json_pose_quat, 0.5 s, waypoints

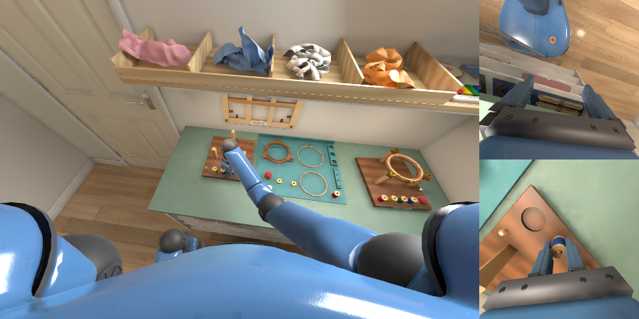R 534 44 879, 0 0 -100, -78 62 0, 27. L 161 212 877, 0 0 -100, 0 100 0, 94. Base. Camera 100 0 1665, 55 0 -84, 0 -100 0
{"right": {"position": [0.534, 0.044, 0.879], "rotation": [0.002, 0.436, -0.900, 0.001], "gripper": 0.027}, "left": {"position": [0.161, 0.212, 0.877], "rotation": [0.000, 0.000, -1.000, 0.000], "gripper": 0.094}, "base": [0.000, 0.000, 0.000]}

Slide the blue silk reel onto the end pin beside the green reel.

{"right": {"position": [0.534, 0.043, 0.875], "gripper": 0.037}}
